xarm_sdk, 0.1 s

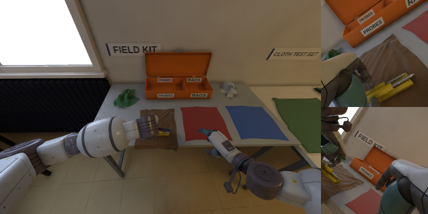R 489 -219 912, 53 20 -83, 77 30 56, 53, tips 22 8 153, 21 108 154, 9 54 93. L 583 40 844, 0 0 -100, -100 -7 0, 12, tips 24 -35 133, 26 -78 136, 9 -56 79. Base. Head 0 45. Camera 197 0 1446, 71 0 -71, 0 -100 0
right.set_servo_cartesian([488.5, -219.4, 911.9, 145.7, 0.0, 110.9])
right.set_gripper_position(377)
right.move_thumb(21.6, 7.9, 153.3)
right.move_index(21.3, 107.7, 154.5)
right.move_middle(8.6, 54.5, 92.6)
left.set_servo_cartesian([582.8, 40.2, 843.5, 179.8, 0.1, -85.9])
left.set_gripper_position(82)
left.move_thumb(24.2, -35.0, 133.5)
left.move_index(26.1, -77.8, 135.6)
left.move_middle(8.5, -56.1, 78.8)
base.move(0.0, 0.0, 0.0)
head.move(0.1, 45.1)

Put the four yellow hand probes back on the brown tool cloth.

right.set_gripper_position(381)
right.move_thumb(21.2, 7.8, 153.2)
right.move_index(21.2, 107.9, 154.5)
right.move_middle(8.6, 54.7, 91.8)
left.set_servo_cartesian([582.8, 40.1, 842.3, 179.8, 0.1, -85.9])
left.set_gripper_position(0)
left.move_thumb(23.9, -39.3, 132.1)
left.move_index(27.1, -71.3, 132.5)
left.move_middle(8.5, -56.2, 78.7)
base.move(-0.1, 0.0, 0.0)
